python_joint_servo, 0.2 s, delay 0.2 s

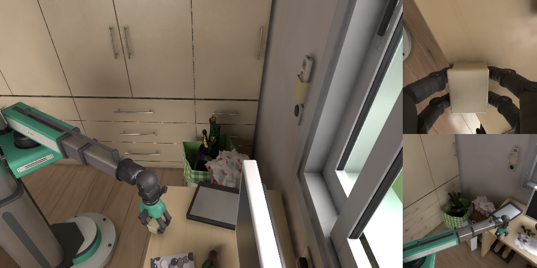R joints 73 90 152 0 -90 -5, 262 -690 22, 0 0 -100, 38 -92 0, 36, tips 19 -25 147, 18 26 147, -18 27 146, -18 -25 146. Torso joints 688. Camera 12 -1264 923, 51 60 -61, 75 -66 -2
arm.servo_j([1.271, 0.090, 0.152, -0.004, -1.571, -0.095])
arm.gripper.move(0.036)
arm.move_thumb(0.019, -0.025, 0.147)
arm.move_index(0.018, 0.026, 0.147)
arm.move_middle(-0.018, 0.027, 0.146)
arm.move_ring(-0.018, -0.025, 0.146)
torso.move(0.688)

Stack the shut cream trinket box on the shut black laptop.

arm.gripper.move(0.021)
arm.move_thumb(0.019, -0.019, 0.145)
arm.move_index(0.018, 0.016, 0.144)
arm.move_middle(-0.018, 0.018, 0.144)
arm.move_ring(-0.018, -0.017, 0.144)
torso.move(0.722)
